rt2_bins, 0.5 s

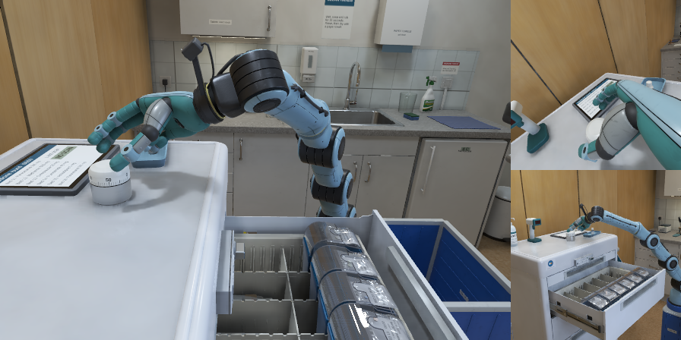R 823 607 1315, 69 44 -57, 55 -84 2, 86, tips 18 4 148, 28 107 149, 8 108 149, -12 48 76, -26 47 69. Camera 617 1155 1515, -5 -92 -39, -100 4 3

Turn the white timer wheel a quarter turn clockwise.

0 103 100 144 111 138 188 63 128 128 128 128 128 128 128 128 128 128 128 129 129 128 129
